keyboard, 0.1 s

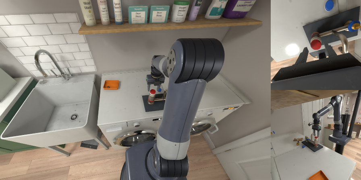R 129 539 491, 0 100 0, 99 0 12, 58. Camera 722, 0 75 67, 100 0 0

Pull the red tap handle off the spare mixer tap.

> f5
